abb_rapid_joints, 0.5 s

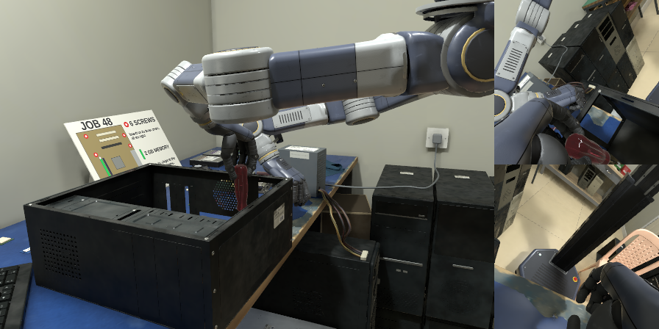R joints 2 69 -80 36 90 -109 -144, 483 -73 50, 0 0 -100, -100 2 0, 8, tips 18 31 106, 18 64 108, 6 44 74, -10 41 66, -21 39 60. L joints 35 84 -89 65 123 -82 -81, 515 117 187, -2 -5 -100, 31 95 -5, 24, tips 16 -28 124, 22 -67 125, 5 -66 125, -13 -62 121, -28 -64 109. Torso joints 664. Base. Camera 33 822 411, 53 -81 -24, -84 -55 -2
T_ROB_R: MoveAbsJ [2.2,68.6,-79.6,35.7,90.3,-108.8,-143.8], vmax, fine, tool0;
T_ROB_R: g_MoveTo 8.1;
T_ROB_R: Set_thumb [17.9,30.5,106.4];
T_ROB_R: Set_index [17.8,63.6,107.7];
T_ROB_R: Set_middle [6.4,43.6,73.8];
T_ROB_R: Set_ring [-10.2,40.7,65.8];
T_ROB_R: Set_little [-21.3,38.6,59.9];
T_ROB_L: MoveAbsJ [34.5,84.2,-88.5,64.6,123.3,-81.6,-81.5], vmax, fine, tool0;
T_ROB_L: g_MoveTo 23.9;
T_ROB_L: Set_thumb [15.7,-27.8,124.2];
T_ROB_L: Set_index [21.7,-67.3,125.1];
T_ROB_L: Set_middle [4.8,-66.2,124.5];
T_ROB_L: Set_ring [-12.9,-61.9,121.4];
T_ROB_L: Set_little [-27.5,-63.7,108.8];
Set_torso [664.5];
Set_base [0.0,0.0,0.0];

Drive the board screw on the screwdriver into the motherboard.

T_ROB_R: MoveAbsJ [2.4,68.7,-79.5,36.0,90.4,-109.0,-143.5], vmax, fine, tool0;
T_ROB_R: g_MoveTo 8.6;
T_ROB_R: Set_thumb [18.0,29.7,106.5];
T_ROB_R: Set_index [18.4,63.3,107.6];
T_ROB_R: Set_middle [6.3,44.0,73.7];
T_ROB_R: Set_ring [-10.2,40.6,65.5];
T_ROB_R: Set_little [-20.7,38.7,59.3];
T_ROB_L: MoveAbsJ [15.0,87.4,-91.6,42.6,120.1,-109.2,-125.3], vmax, fine, tool0;
T_ROB_L: g_MoveTo 8.5;
T_ROB_L: Set_thumb [19.7,-57.8,112.2];
T_ROB_L: Set_index [20.2,-45.9,117.2];
T_ROB_L: Set_middle [5.1,-58.2,121.6];
T_ROB_L: Set_little [-27.5,-63.7,108.9];
Set_torso [663.0];
